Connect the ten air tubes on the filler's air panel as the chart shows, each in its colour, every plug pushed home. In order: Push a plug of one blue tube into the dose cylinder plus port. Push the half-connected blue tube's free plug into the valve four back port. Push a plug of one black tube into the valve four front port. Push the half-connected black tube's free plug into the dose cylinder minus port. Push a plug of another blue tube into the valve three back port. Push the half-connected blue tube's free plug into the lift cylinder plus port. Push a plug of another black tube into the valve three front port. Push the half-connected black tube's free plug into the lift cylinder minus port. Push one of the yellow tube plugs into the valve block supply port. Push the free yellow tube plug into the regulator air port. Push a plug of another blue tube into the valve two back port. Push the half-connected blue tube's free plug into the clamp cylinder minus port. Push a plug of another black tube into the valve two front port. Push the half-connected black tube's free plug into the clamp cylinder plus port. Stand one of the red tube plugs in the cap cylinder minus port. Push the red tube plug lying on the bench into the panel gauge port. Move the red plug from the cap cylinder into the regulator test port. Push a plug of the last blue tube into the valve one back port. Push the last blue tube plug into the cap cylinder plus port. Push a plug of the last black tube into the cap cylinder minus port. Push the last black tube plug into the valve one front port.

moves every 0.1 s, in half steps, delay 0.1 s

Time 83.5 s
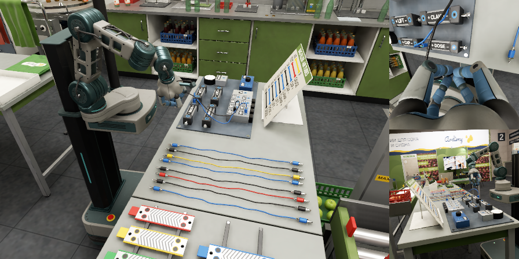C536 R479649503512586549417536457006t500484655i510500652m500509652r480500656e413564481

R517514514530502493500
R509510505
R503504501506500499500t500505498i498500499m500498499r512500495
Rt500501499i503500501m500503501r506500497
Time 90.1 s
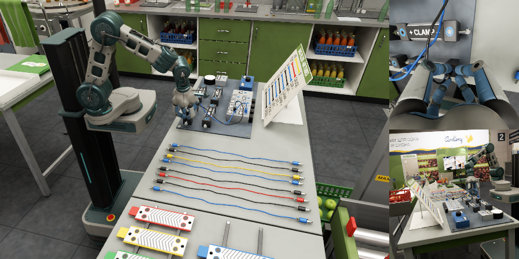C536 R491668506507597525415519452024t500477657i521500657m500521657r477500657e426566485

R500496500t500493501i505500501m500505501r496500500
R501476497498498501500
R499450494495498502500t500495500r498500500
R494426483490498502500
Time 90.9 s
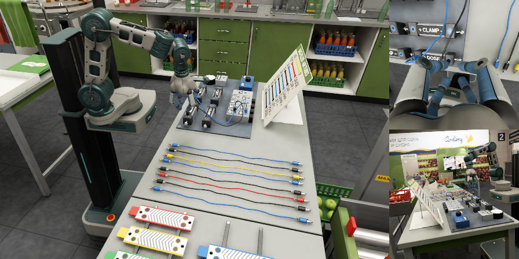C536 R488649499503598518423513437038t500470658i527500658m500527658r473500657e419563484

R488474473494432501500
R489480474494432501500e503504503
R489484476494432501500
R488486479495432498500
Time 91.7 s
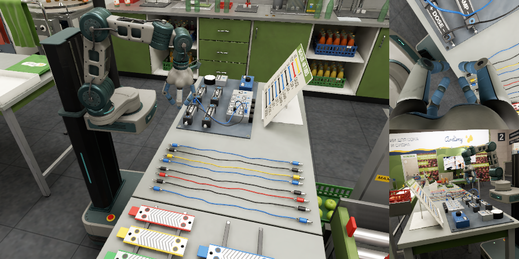C536 R483641488493600507513507401035t500473658i527500658m500527658r473500657e417563484

R490494483496432495500
R488496483498432495500
R486496484498432495500
R486498484498434495500
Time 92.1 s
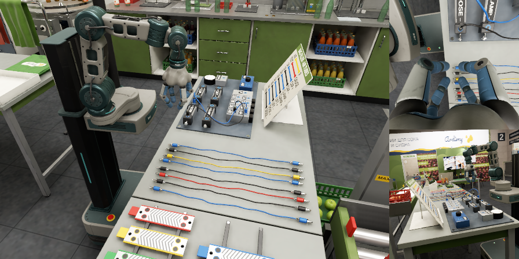C536 R481640484495600502559504420035t500473658i527500658m500527658r473500657e412562484

R487498486500434496500
R489498485500432496500
R490500487499432494500
R488502488502432495500
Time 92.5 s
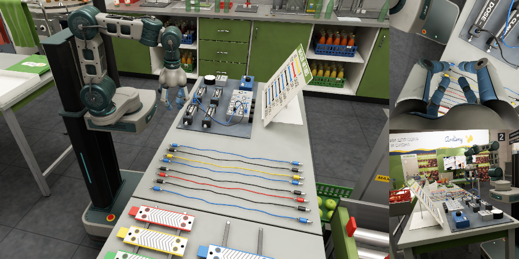C536 R478639481499600500591501458035t500473658i527500658m500527658r473500657e407561484

R488502488504434494500
R490502487504434494500
R491502489505432496500
R491502491505432496500
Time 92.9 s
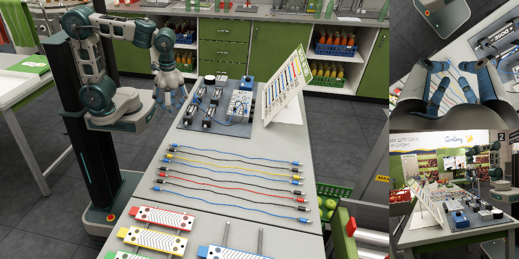C536 R476640478503600503600497507035t500473658i527500658m500527658r473500657e404561484

R491504491507434497500
R491504491507434497500
R493504490508434499500
R494504492509434500500
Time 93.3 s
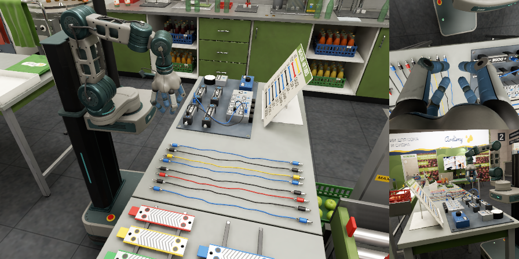C536 R474641477502600510584493554035t500473658i527500658m500527658r473500657e405561484

R495506494511434500500
R495508494512434501500
R496506495510434502500
R498506496511434504500
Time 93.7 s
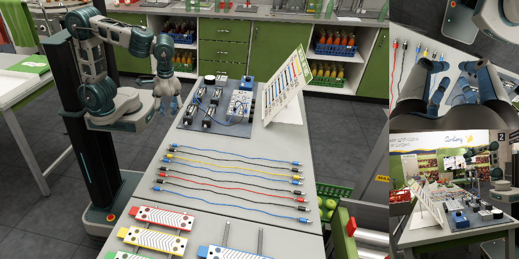C536 R473642475495598517548488587035t500473658i527500658m500527658r473500657e411561482

R498508496511434506500e538512478
R501510497510434508500
R500510500509434509500
R505510502509436511500
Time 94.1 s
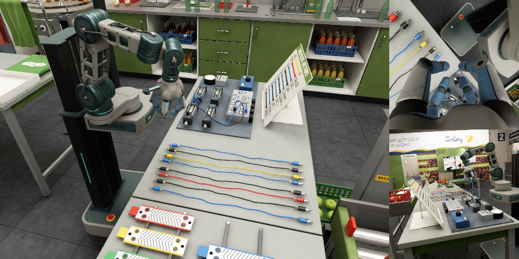C536 R472643475481596519501481598035t500473658i527500658m500527658r473500657e420564478

R505510502508436514500
R508512503507436515500
R511512506506440517500
R517516508506460524500
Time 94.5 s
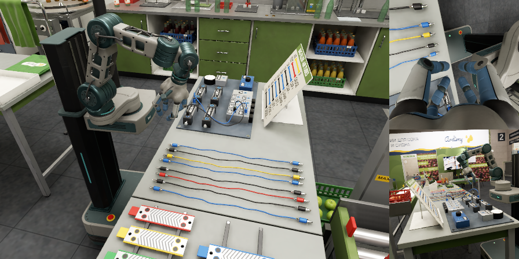C536 R473646475463592511458473587035t500473658i527500658m500527658r473500657e431568477

R524518509506482528500
R530522508506494528500
R532524512505496531500
R542532516506498537500
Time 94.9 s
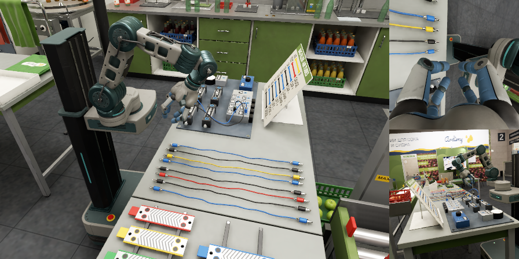C536 R477650476444583509453460579035t500473658i527500658m500527658r473500657e452569475

R553540516506500537500
R543544513503500531500
R521538508503498521500
R508522503
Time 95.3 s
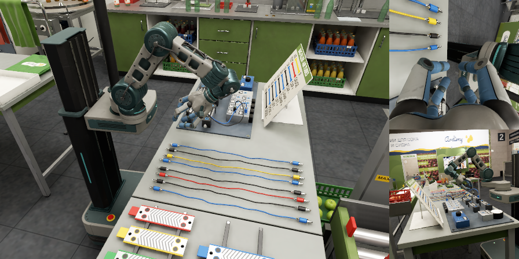C536 R485658479426566512465447577035t500473658i527500658m500527658r473500657e478576476

R503508501498500501500
hold
hold
R491508480501500502500
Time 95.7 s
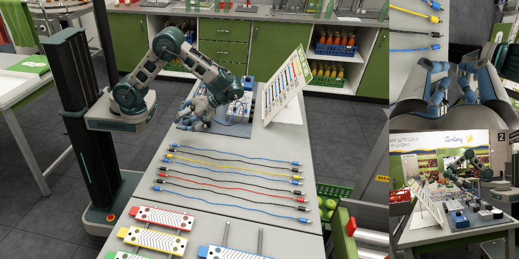C536 R486660480424564511466446577035t500473658i527500658m500527658r473500657e478577476

R480520461502500505500
R471536450502500510500
R471548454502500510500
R475556469501500508500
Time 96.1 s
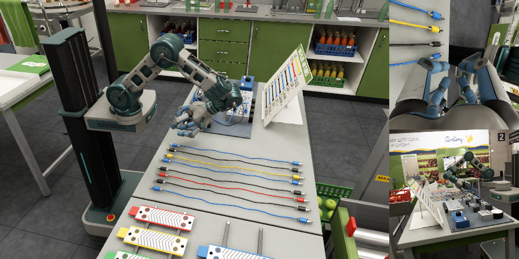C536 R482665472421560512469443576035t500473658i527500658m500527658r473500657e477587468

R484554483
R493544494
R497532499t500506500i494500500m500495500r504500500
R498522501
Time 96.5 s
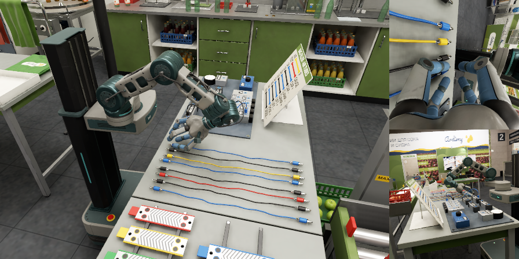C536 R479675468419558512470442576035t500473658i527500658m500527658r473500657e477596465

R500514500500500500500t500506500m500495500r504500500
R500512500t500505500i495500500m500495500r504500501
R500512500t500501499i498500499m500498499r499500500
R500512500t500505498i490500496m500491496r506500498
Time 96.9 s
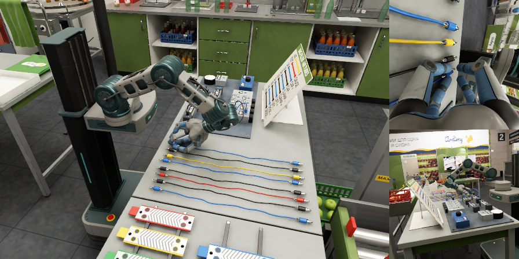C536 R479678468419558512470442576021t500481658i520500658m500521658r480500657e477598464

Rt500511495i484500492m500484492r514500493
R501506502t500513494i481500490m500481490r518500491
R499486503m500486493r517500492
R498466501i491500495m500490495
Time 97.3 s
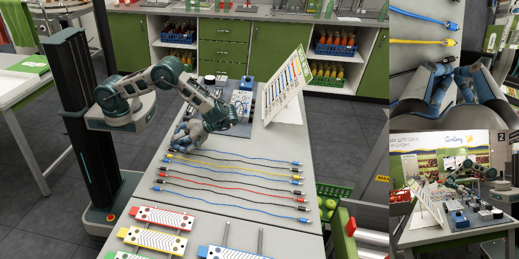C536 R479678468419558512470442576009t500482657i509500653m500510653r481500656e477597464

R500468500t500510496i494500497m500494497r514500494
Rt500506498i499500500m500499500r509500497
Rt500505498i501500500m500501500r507500497
hold
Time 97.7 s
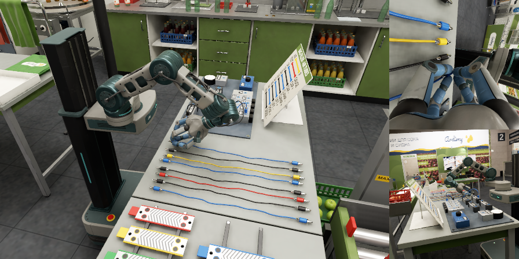C536 R479673468419558512470442576010t500482657i510500654m500511654r480500657e476594465

Ri499500500m500499500
Rt500505498r509500496
hold
R500496500
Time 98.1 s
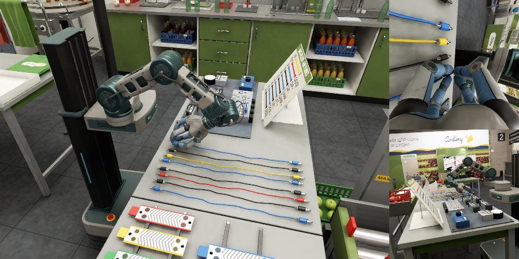C536 R479673468419558512470442576010t500483657i511500654m500512654r479500657e477594465

R501474502499500494500
R505448506499500487500
R515422519496500477500
R529408535495500469500t500506497i497500498m500497498r512500495
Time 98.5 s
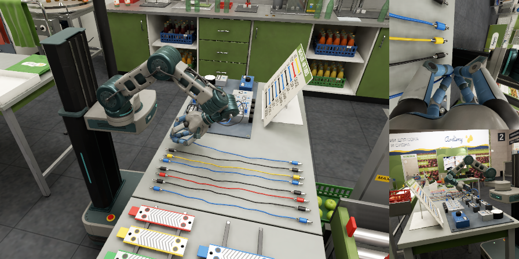C536 R480666469423563512467445576010t500483657i511500654m500512654r479500657e471583468

R543408553494500461500t500507497i495500497m500495497r514500494
R555418565493502455500t500508496i493500496m500493496r516500493
R566432573491508451500t500509495i491500495m500491495r518500491
R573444579489516450500t500510495i490500494m500490494r520500490
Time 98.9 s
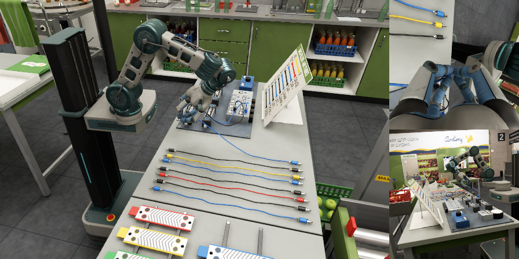C536 R490648481447584509452462579008t500484656i510500653m500511654r479500657e459566481

R578456581488522448500t500511494i488500493m500488493r522500488
R580464580486524449500t500509496i491500495m500490495r520500490
R582468579484526450500t500510495i489500494m500489494r521500489
R588472579482528451500
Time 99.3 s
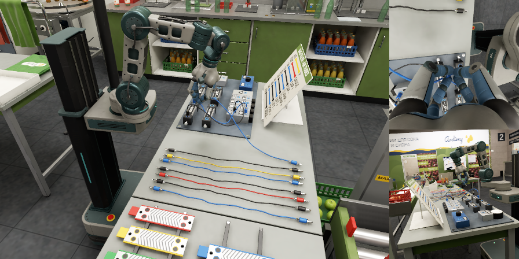C536 R508639499483598505456488589006t500486655i509500653m500510653r479500657e448562488

R592478577480528454500i489500493m500489493
R595482574478530455500
R600488571475532459500
R603494568472534462500
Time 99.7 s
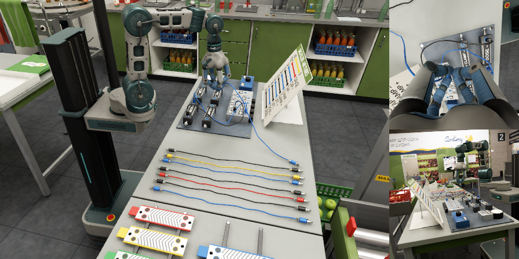C536 R528634515516598491477512596005t500486655i509500653m500510653r479500657e454562498

R606502566471534465500
R607510562470534467500
R604524552470534472500
R599540545472534477500
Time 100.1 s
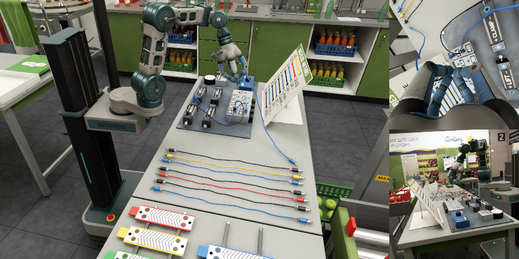C536 R551634528533588467506533594005t500486655i509500653m500510653r479500657e475567523

R580554532483530486500
R557562518490524493500
R531560506497516497500
R515552504500510500500
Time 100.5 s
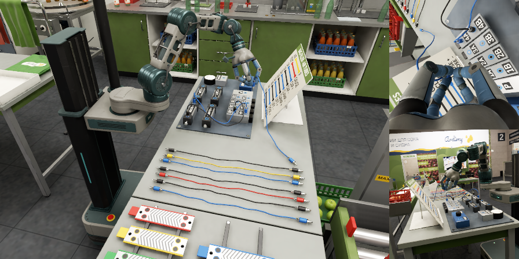C536 R566645533531581451528541587005t500486655i509500653m500510653r479500657e490577540

R504530500500506500500
R502512499t500508496i492500495m500492495r519500490
Rt500504498i498500499m500498499r512500494
Rt500502499i499500500m500499500r510500495
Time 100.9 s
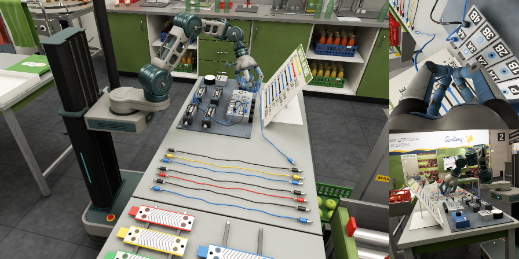C536 R567651534530581450531541586006t500486655i509500653m500510653r479500657e492579541

Ri499500500m500499500
hold
R494502496t500504498r512500495
R476512485i497500498m500497498
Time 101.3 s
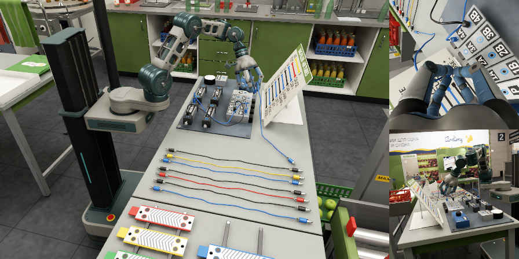C536 R567651534530581450531541586008t500485656i511500654m500512654r478500657e492579541

R461524476
R462540478
R475548487t500506497i495500497m500494497r515500493
R487546495503500501500t500504498i497500498m500497498r512500494
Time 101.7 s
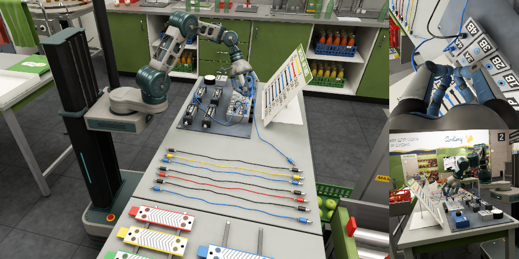C536 R560657529530581450531541586008t500485656i510500654m500512654r478500658e488578535

R495534498t500506497i495500497m500495497r515500493
R499520498t500507497i493500496m500493496r517500492
R500512500t500505498i496500498m500496498r513500494
R500506500t500503499i498500499m500498499r512500495
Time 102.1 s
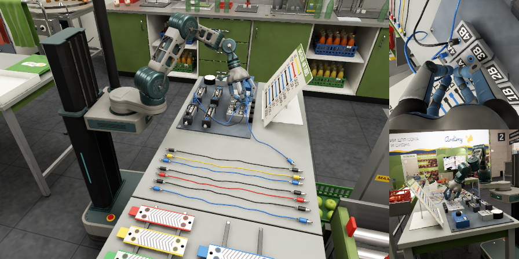C536 R559664529530582451531540586007t500486655i510500653m500511653r478500657e488579535

R500506500
R500506500
R500506500
R500504500
